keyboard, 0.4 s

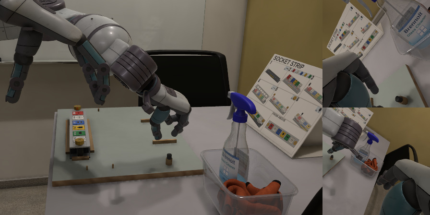R -173 175 598, 0 100 0, 97 0 24, 119, tips 21 -14 152, 30 130 154, 6 130 155. L 33 373 928, -11 91 39, -90 7 -43, 15, tips 21 -33 153, 23 -83 155, 8 -54 93. Base. Camera 487, 1 31 95, 100 -5 0

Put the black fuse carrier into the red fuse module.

L> d6 f2 s7 q1
